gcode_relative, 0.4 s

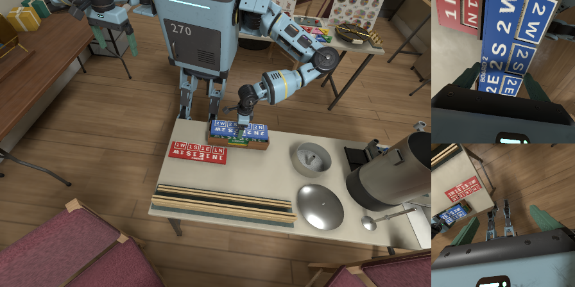R 409 -140 450, 0 0 -100, 0 -100 0, 110. L 298 319 87, 1 0 -100, -97 -23 -1, 93. Base. Camera 923 343 833, -55 -12 -83, -30 95 6

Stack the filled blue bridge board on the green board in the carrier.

T2 G91 G1 X2.1 Y0.0 Z-18.9 A0.0 B0.0 C0.0 S89.7
